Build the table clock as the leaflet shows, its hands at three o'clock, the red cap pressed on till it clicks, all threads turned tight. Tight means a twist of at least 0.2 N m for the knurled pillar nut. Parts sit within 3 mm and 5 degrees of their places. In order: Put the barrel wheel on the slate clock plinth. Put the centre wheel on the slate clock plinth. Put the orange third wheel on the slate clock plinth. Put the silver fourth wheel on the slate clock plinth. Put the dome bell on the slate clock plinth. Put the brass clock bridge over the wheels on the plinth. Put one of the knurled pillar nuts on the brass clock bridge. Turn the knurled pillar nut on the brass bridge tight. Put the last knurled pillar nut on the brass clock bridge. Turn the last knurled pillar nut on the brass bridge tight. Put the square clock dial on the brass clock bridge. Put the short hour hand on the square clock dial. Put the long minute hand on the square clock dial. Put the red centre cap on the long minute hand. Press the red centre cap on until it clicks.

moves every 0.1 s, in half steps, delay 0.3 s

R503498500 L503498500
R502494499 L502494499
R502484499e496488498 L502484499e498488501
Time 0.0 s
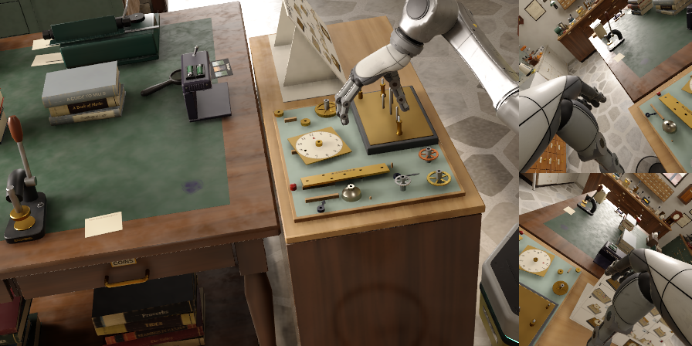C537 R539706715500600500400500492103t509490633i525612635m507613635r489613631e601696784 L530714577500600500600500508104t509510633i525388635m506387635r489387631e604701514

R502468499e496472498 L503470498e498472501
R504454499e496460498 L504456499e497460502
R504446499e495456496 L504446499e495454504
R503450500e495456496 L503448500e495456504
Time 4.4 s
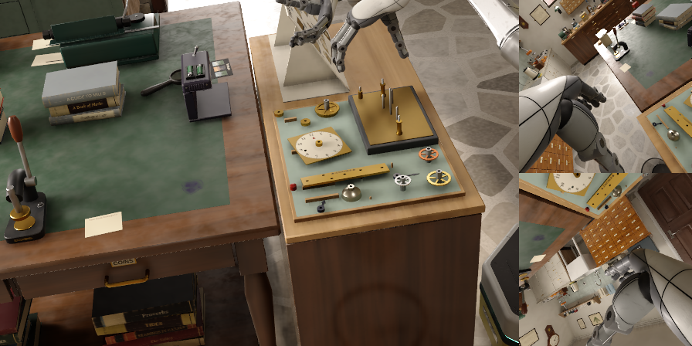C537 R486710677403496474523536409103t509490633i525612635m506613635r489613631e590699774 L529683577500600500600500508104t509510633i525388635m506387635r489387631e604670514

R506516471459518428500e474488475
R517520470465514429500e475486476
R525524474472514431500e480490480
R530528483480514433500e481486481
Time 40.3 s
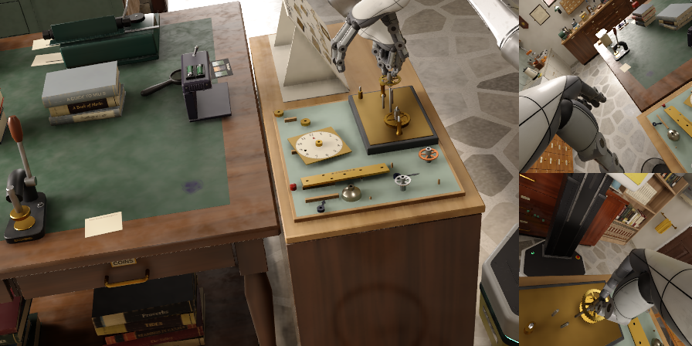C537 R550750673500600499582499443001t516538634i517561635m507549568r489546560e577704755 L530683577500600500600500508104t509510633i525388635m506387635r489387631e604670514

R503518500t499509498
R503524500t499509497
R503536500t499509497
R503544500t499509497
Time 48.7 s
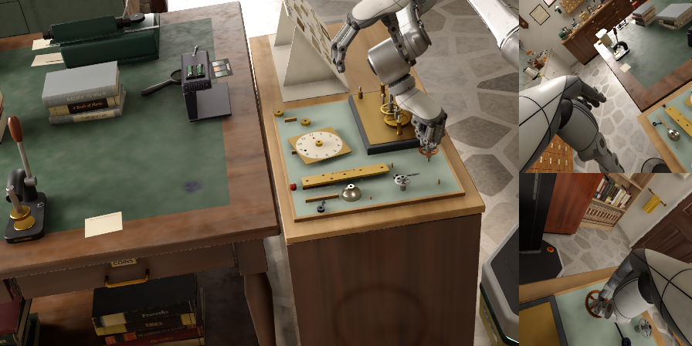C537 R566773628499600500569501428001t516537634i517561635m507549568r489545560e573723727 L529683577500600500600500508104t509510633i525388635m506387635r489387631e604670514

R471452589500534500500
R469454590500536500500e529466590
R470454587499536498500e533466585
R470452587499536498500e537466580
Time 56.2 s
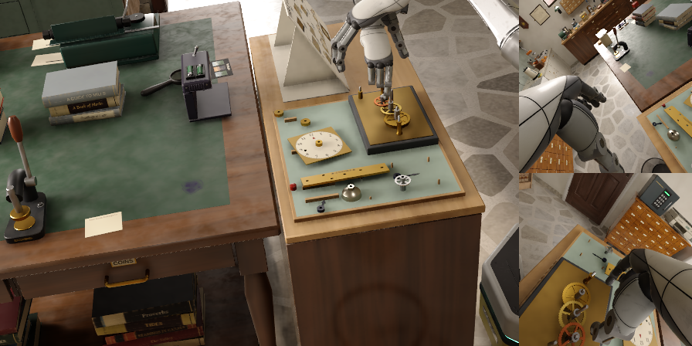C537 R545759666500600499502499400038t513512630i516587629m507547580r489544571e589714765 L530683577500600500600500508104t509510633i525388635m506387635r489387631e604670514

R502510449498490501500i501490500
R502510449498490501500t501505500i501495500
R502508449501490502500i501495500
R502508449501490502500t500503500i500497500
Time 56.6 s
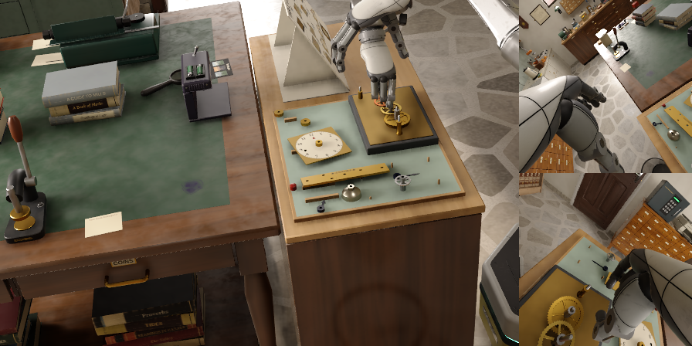C537 R545762654500600499510499400020t515524622i517575624m507547580r489544571e583718756 L529683577500600500600500508104t509510633i525388635m506387635r489387631e604670514

R502510449498490501500t501504500i500497500
R499508448498492501500t501505500
R502508449500492500500t500502499i500497499
R502510449500490500500t501508498i502491497m500500498r500500498
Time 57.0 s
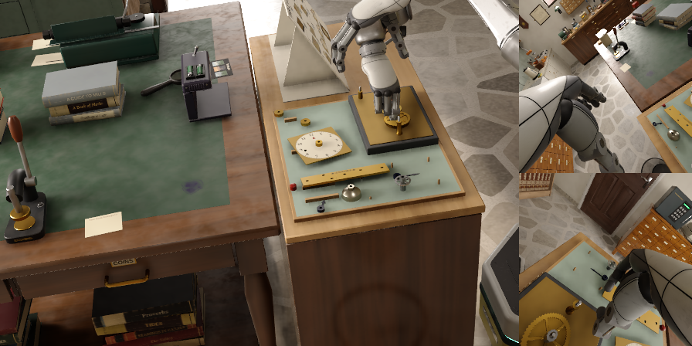C537 R545764643500600499518499402014t516528622i518570624m507547580r489544571e578720745 L530683577500600500600500508104t509510633i525388635m506387635r489387631e604670514

R502510449500490503500t500501500i500499500m499500500r500500501
R502508449500490503500t500501501i499503501m500500501r500500501
R500508450500490500500
R500510450500490500500t500499500
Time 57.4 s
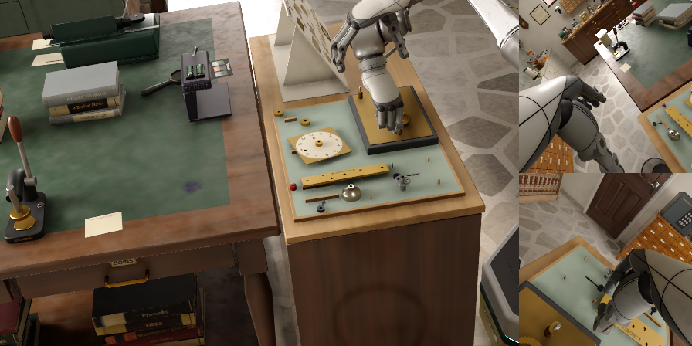C537 R545767631500600500525500403005t517534621i519564622m507547579r489544570e574721733 L529683577500600500600500508104t509510633i525388635m506387635r489387631e604670514

R502508449498490501500
R503508450498490501500
R502510452501490502500
R502508452501492502500
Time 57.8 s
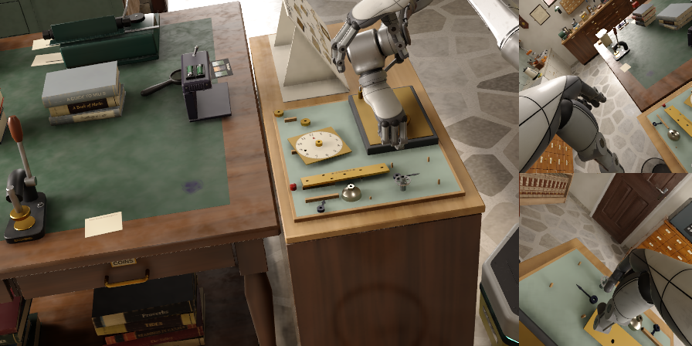C537 R544769619500600500532500405009t517532622i518570624m507547580r489544572e571721721 L529683577500600500600500508104t509510633i525388635m506387635r489387631e604670514

R502506459498492501500
R502504466498494501500
R501504472498494501500
R501504474498494501500
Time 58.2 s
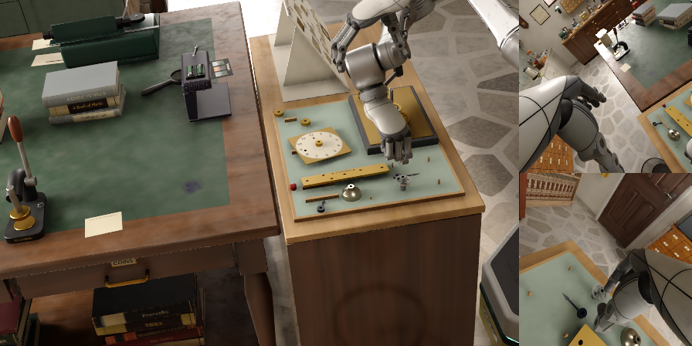C537 R544772609500600500539500408010t517532622i518570624m507547580r489544572e569721709 L530683577500600500600500508104t509510633i525388635m506387635r489387631e604670514

R503502483
hold
hold
hold
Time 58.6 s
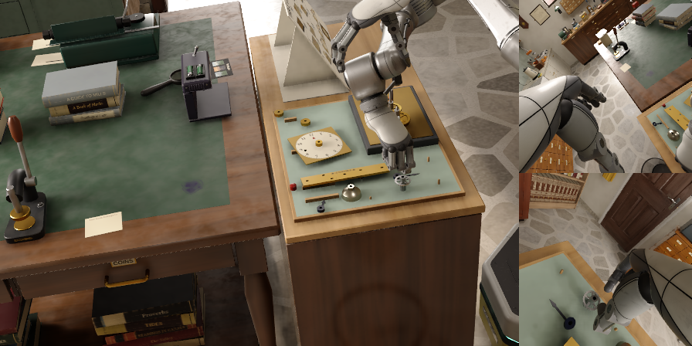C537 R544773603500600500542500409010t517532622i518570624m507547580r489544572e569721703 L530683577500600500600500508104t509510633i525388635m506387635r489387631e604670514

hold
hold
R510510503
R515524504
R515528504502500499500
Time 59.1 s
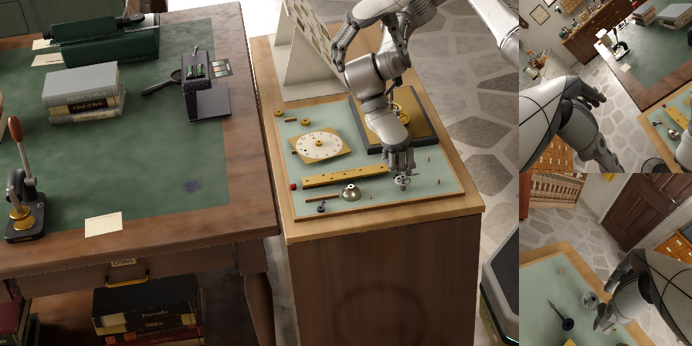C537 R544773603500600500542500409010t517532622i518570624m507547580r489544572e569721703 L530683577500600500600500508104t509510633i525388635m506387635r489387631e604670514

R510524503
R504518502
R502512503
hold
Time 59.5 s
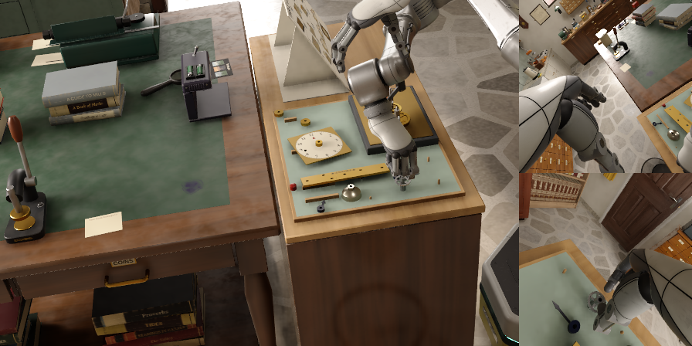C537 R547778603500600500542500409010t517532622i518570624m507547580r489544572e571724703 L530683577500600500600500508104t509510633i525388635m506387635r489387631e604670514

hold
Rt500501500i500498500
R501498502t501504500i501495500
hold
